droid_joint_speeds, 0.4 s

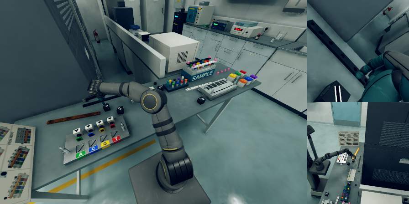R joints 10 45 56 74 -68 55 57, 605 205 82, 0 0 -100, 100 0 0, 35, tips 13 6 105, 13 72 105, 6 36 62. Torso joints 490. Base. Camera 12 123 584, 62 -31 -72, -45 -89 0

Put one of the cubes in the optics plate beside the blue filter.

[-0.01, 0.07, -0.06, 0.12, -0.15, -0.09, 0.21, 0.57, 0.000, 0.002, 0.000, 0.000, -0.004, 0.000, 0.000, 0.000, 0.000, 0.000, 0.000, 0.000, 0.000]
